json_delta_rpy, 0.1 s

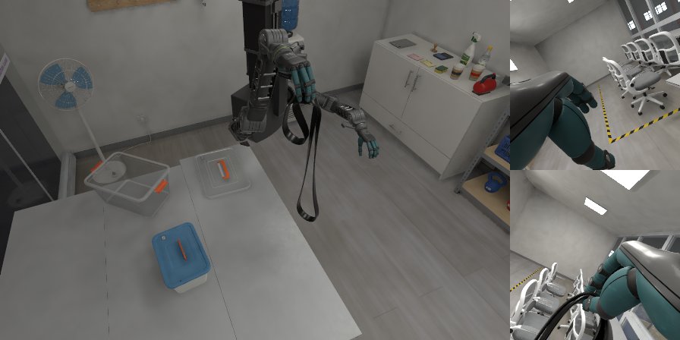R 527 -493 1704, 58 -27 -77, 61 -47 63, 4, tips 18 35 125, 22 55 126, 7 53 126, -12 44 119. L 577 132 1063, 35 -37 -86, -75 45 -50, 72, tips 15 -3 124, 21 -90 126, 4 -90 125, -13 -91 122. Base. Camera 883 -1182 2159, -45 56 -70, 79 61 -3

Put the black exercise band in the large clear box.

{"right": {"grip": 0.00}, "base": {"forward": -1.2, "left": -1.1, "turn_left": -1.6}}
